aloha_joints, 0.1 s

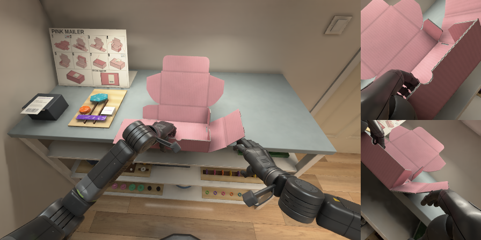R joints 18 68 -53 139 -7 -53 72, 375 -202 889, 38 9 -92, 89 22 39, 75, tips 17 14 125, 21 99 123, 5 108 120, -13 115 117, -28 111 97. L joints 27 20 -37 113 16 -77 24, 469 65 871, 12 -5 -99, -92 36 -13, 65, tips 15 -8 124, 20 -89 125, 4 -87 124, -12 -81 122, -28 -83 109. Torso joints 317. Base. Head 2 45. Camera 80 1 1409, 69 3 -72, 4 -100 0
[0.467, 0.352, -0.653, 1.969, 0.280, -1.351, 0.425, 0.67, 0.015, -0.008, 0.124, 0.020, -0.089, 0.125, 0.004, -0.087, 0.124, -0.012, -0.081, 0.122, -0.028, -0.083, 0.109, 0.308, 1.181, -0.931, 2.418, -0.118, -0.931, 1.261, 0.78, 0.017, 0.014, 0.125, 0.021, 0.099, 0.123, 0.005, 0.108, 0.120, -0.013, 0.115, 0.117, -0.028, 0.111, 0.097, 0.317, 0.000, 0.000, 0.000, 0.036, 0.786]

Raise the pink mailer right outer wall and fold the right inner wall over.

[0.469, 0.349, -0.659, 1.942, 0.300, -1.370, 0.418, 0.52, 0.015, -0.010, 0.124, 0.021, -0.083, 0.125, 0.004, -0.083, 0.125, -0.012, -0.079, 0.122, -0.028, -0.081, 0.109, 0.408, 1.195, -0.928, 2.424, 0.055, -0.914, 1.159, 1.00, 0.015, -0.018, 0.120, 0.021, 0.107, 0.124, 0.004, 0.116, 0.121, -0.013, 0.113, 0.118, -0.028, 0.109, 0.099, 0.317, 0.000, 0.000, 0.000, 0.034, 0.784]
